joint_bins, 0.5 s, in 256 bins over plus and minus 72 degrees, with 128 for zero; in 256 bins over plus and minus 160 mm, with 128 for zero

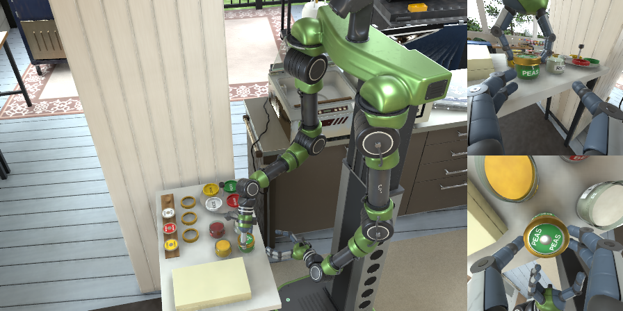R joints -19 -14 101 28 -58 130, 386 -73 921, 0 -2 -100, -51 -86 1, 63, tips 0 -39 144, 12 41 146, -12 41 146. L joints -29 -14 48 120 -72 -62, 277 -35 899, 71 -70 0, -70 -71 0, 87, tips 0 53 145, 12 -52 146, -12 -52 146. Torso joints 831. Base. Camera 765 1059 2336, -23 -74 -63, -94 33 -5

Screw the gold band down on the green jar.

122 127 129 105 138 167 98 128 128 128 128 128 128 128 128 128 128 128 128 128 128 128 178 128 128 128 128 128 128 128 128 128 128 128 128 128
